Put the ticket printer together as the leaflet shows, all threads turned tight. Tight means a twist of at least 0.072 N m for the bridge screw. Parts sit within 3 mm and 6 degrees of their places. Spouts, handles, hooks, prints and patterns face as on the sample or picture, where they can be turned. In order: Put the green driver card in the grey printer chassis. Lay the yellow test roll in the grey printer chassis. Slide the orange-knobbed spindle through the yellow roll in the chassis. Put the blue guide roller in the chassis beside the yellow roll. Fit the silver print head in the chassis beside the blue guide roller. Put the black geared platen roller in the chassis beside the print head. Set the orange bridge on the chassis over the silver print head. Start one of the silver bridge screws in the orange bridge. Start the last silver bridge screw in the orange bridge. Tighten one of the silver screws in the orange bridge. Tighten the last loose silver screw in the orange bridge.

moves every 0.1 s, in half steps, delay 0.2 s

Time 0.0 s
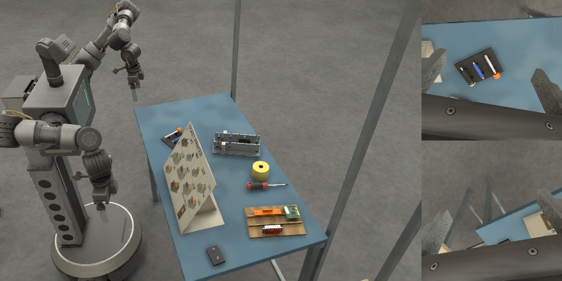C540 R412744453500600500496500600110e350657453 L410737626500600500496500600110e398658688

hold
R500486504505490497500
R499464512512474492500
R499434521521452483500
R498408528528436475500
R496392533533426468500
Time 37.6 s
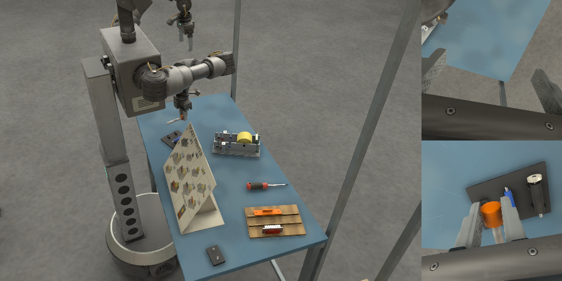C540 R467779637501600501554500416024e519680615 L469697677500600500458500591110e434618729

R589442427498578501500e564440383
R591462423498586501500e562460373
R591484423500590500500e555480369
R589494424500590500500e543488371
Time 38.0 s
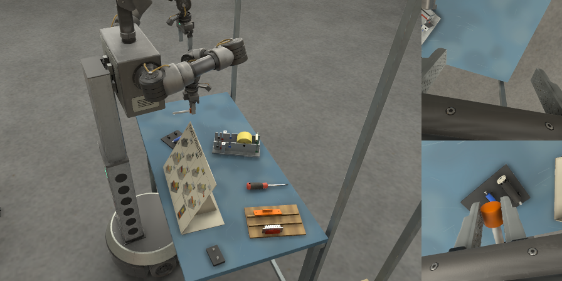C540 R482764625500600500513500401024e530667594 L469697677500600500458500591110e434619729

R590500426500592500500
R590500426500592500500
R590502426500592500500
R589504424500592500500
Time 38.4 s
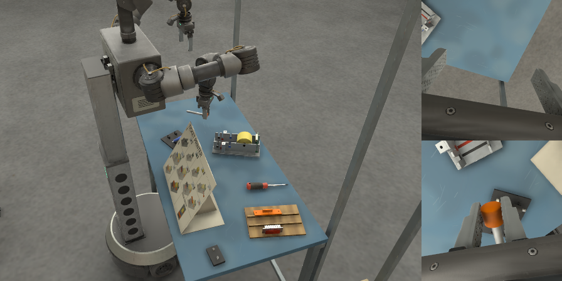C540 R500763610500600501454500411024e538666568 L469697677500600500458500591110e434618729

R589514424500588500500
R590526426499586498500e496520388
R589550427499580498500e492544399
R584570431500570500500
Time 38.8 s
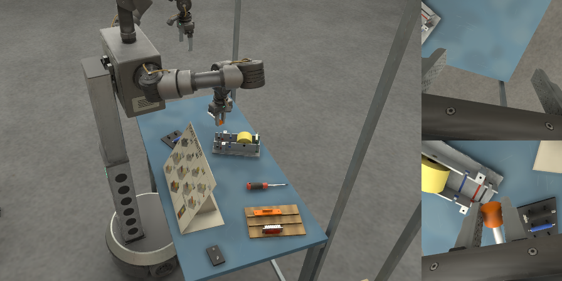C540 R517764596500600501411500453024e538669543 L469697676500600500458500591110e434618729

R576594437500558500500
R569608445500544500500
R555618454499532498500
R546618462499520498500e494572487
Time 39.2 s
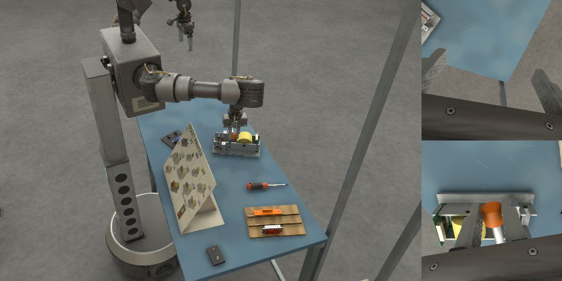C540 R532779583500600500400500497024e537681529 L469697676500600500458500591110e433619729

R534600474501512497500e496558500
R522576482502506499500
R511542495502502499500
R504516498
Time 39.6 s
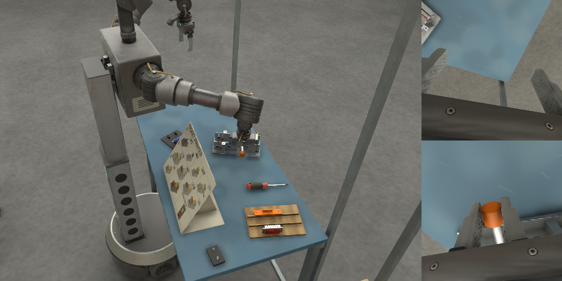C540 R541800575500600500401500511024e536693528 L469697676500600500458500591110e434618729

R501502502
hold
hold
hold
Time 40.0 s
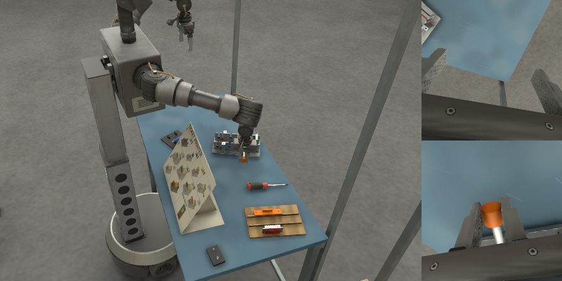C540 R542803575500600500401500511024e535694528 L469697677500600500458500591110e434618729

hold
R499498503
hold
hold
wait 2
